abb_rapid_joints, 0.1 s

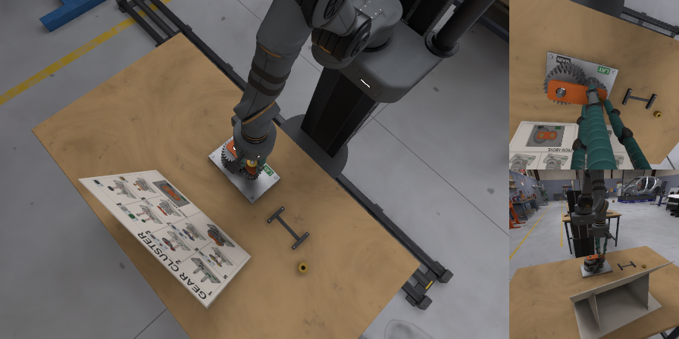R joints -3 -3 32 131 -5 19 123, 500 35 139, 0 0 -100, -84 54 0, 40. Torso joints 887. Base. Camera 721 246 953, -24 -22 -94, -74 67 3
MoveAbsJ [-2.9,-2.7,32.4,131.0,-4.7,18.9,123.4], vmax, fine, tool0;
g_MoveTo 40.0;
Set_torso [886.7];
Set_base [0.0,0.0,0.0];

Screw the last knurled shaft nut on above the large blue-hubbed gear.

MoveAbsJ [0.5,-8.3,30.1,130.5,-5.5,22.3,123.8], vmax, fine, tool0;
Set_base [0.0,-0.1,0.0];
